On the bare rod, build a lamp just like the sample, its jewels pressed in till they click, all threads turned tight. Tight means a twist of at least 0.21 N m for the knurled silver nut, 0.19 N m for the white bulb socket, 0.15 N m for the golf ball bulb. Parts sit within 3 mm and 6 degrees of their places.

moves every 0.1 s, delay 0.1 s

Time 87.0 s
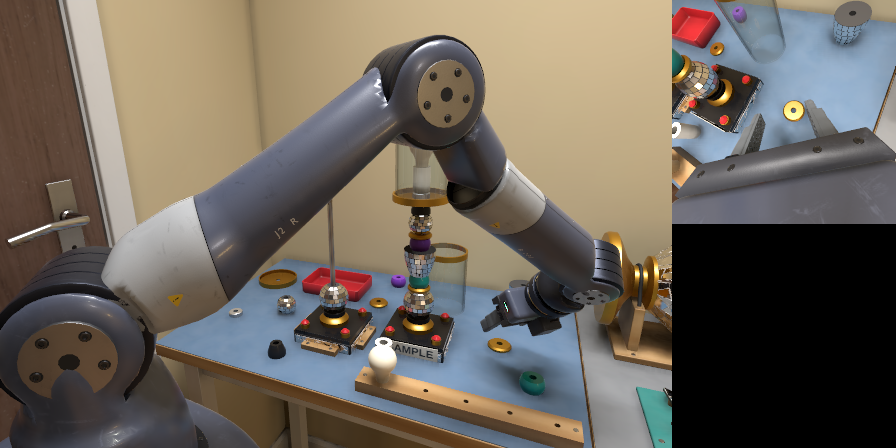C517 R572599417483571569597501523061e522501357

R503504502500501499500
R500502501
hold
hold
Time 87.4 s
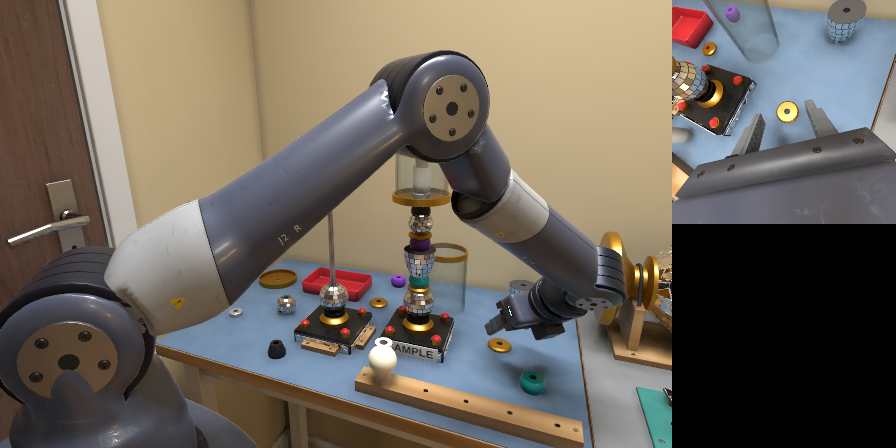C517 R573601418484571569597500522061e522503357

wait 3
R498499499
hold
R499499500
hold
hold
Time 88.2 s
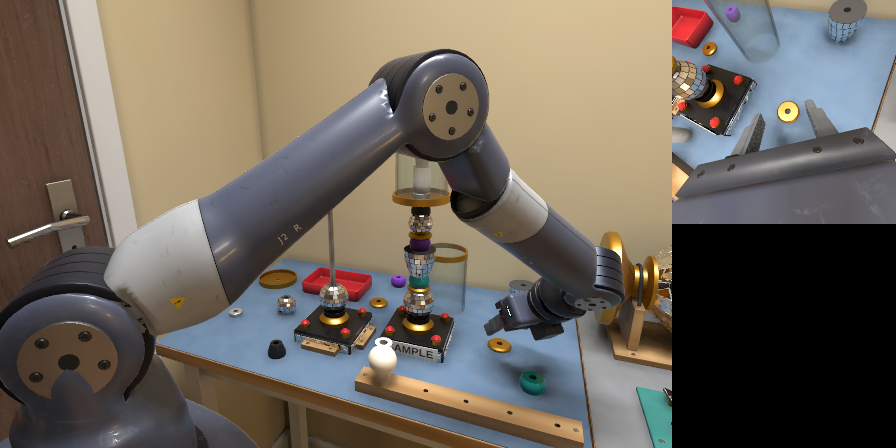C517 R572601418484571569597500522061e522502357

R498508505
R497516511
R496521512
R497519510
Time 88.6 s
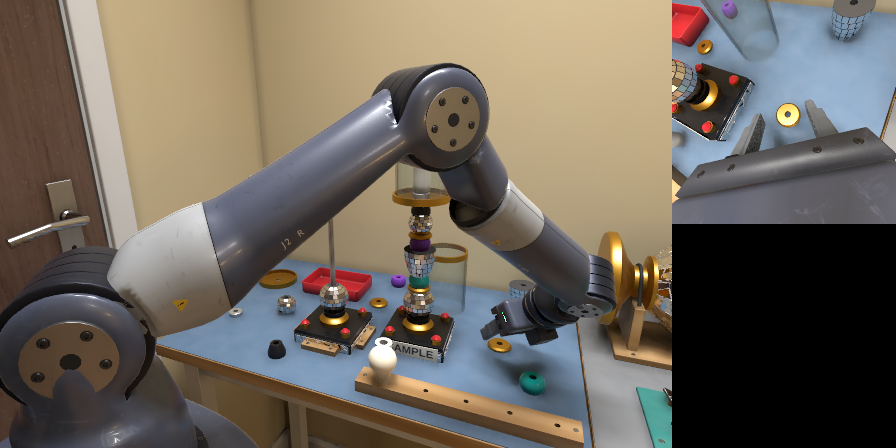C517 R572607421484571569597500523061e523507360

R498515506
R499509502
R500504500
hold
